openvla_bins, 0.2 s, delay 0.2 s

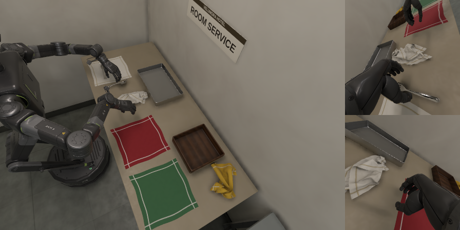R -303 -31 1177, -13 47 87, 92 -27 28, 34, tips 15 22 124, 21 71 125, 4 71 125, -13 72 122, -27 74 109. L -453 -276 1327, -9 58 81, -89 -41 20, 68, tips 15 -6 124, 21 -88 125, 4 -90 125, -13 -89 122, -28 -89 109. Base. Camera 1875, 8 -56 -82

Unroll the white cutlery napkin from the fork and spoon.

120 118 139 123 136 136 90 128 128 128 128 128 128 128 128 128 128 128 128 128 128 128 121 125 130 126 115 110 147 128 127 128 128 128 128 128 129 128 128 130 128 128 130 128 128 128 128
